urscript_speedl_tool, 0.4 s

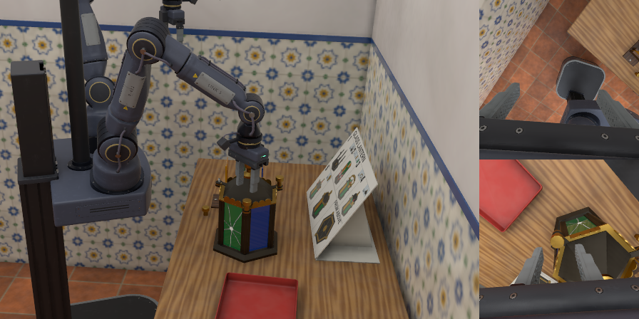R 48 782 1503, -1 100 0, -68 -1 73, 45. L -223 569 2192, 0 100 0, 51 0 -86, 110. Camera 1040, 2 43 90, 100 -4 0

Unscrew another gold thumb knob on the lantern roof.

speedl(in_tool([0.000, -0.006, 0.023, 0.01, -0.01, 0.06]), a=5) # right
rq_move(151) # right
speedl(in_tool([-0.001, 0.000, -0.001, 0.00, 0.00, 0.00]), a=5) # left
rq_move(0) # left
